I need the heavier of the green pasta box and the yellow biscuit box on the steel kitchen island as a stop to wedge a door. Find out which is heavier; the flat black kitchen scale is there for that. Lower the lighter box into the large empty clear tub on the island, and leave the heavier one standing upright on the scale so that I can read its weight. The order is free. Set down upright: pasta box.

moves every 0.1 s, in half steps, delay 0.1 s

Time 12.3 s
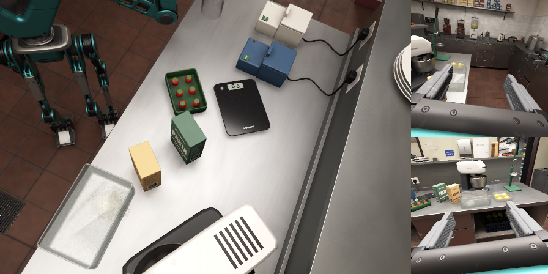C567 R313694350586507449450488414094e273749423 L464662415456507411411509545094e493732469

hold
L501506490502498500500
L504514476504494498500
L510528453510486497500
L517540430514480497500
L521548414516476497500
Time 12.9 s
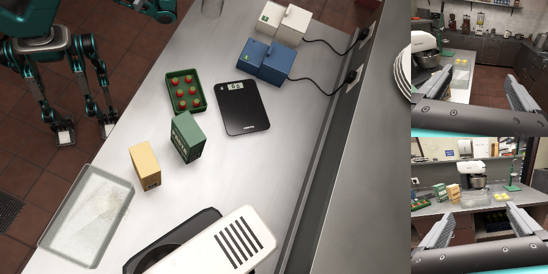C567 R313694351586507449450488414094e273749423 L465667408463513408408508539094e493732470

L525552408518472497500
L525554408520470496500
L523556408520470498500
L519560408520470500500
L517560410522470500500
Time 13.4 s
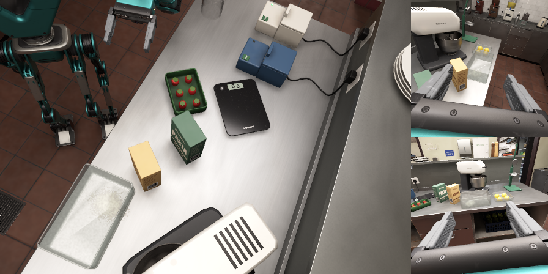C567 R313694351586507449450488414094e273749423 L472682382487530405401505515094e496725475

L516554419520472500500
L515548431516476501500
L511544439514478503500
L513542441514476503500e504318478
L515544439514476503500e486326451
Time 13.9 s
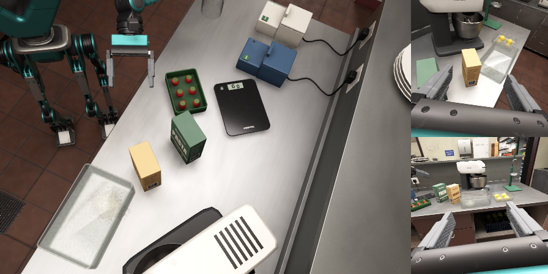C567 R313694351586507449450488414094e273749423 L476696362509546411400503492094e505694474

L509548433514478505500e474358420
L510550425517474507500e464388395
L509556417519472509500e454414375
L509558415517470509500
L510552423515472507500
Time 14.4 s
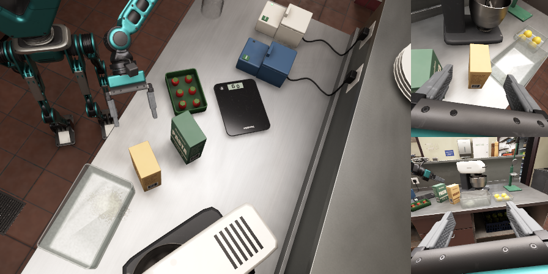C567 R313694350586507449450488414094e273749423 L479710342526560424405501469094e497657451

L505540441513480507500
L503526462506486506500
L501510482502492504500
L500502494
hold
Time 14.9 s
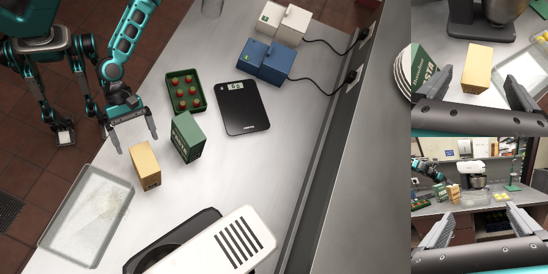C567 R313694350586507449450488414094e273749422 L480718331533567434411500455094e488654431

hold
L505514492
L513530481500502498500
L517548467
L521560458500500500482
L517554463
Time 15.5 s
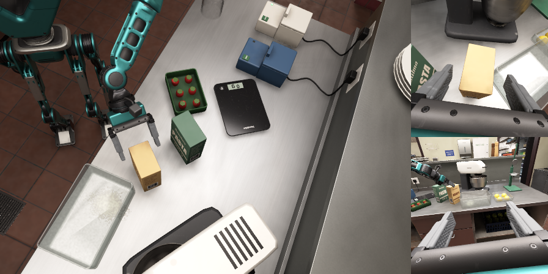C567 R313694351586507449450488414094e273749422 L483724327533567433410501456094e487657426

L514542471
L509526481
L505518490
L504508494
hold
